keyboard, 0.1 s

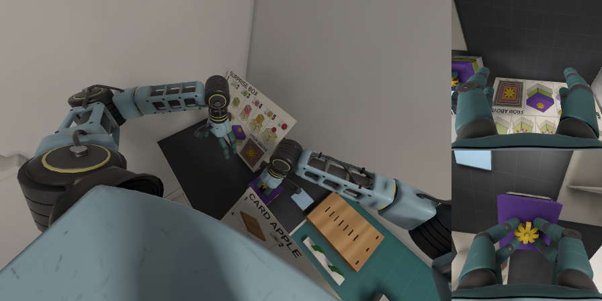R 158 561 201, 0 100 0, -71 0 -71, 20, tips 19 -18 130, 19 18 130, -19 18 130, -19 -18 130. L -23 474 342, 0 100 0, -63 0 78, 112, tips 19 66 131, 19 -66 131, -19 -66 131, -19 66 131. Base. Camera 664, 0 84 54, 100 0 0

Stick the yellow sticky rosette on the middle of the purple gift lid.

R> x15 index 0 2 0 middle 0 1 0 ring 0 -2 0
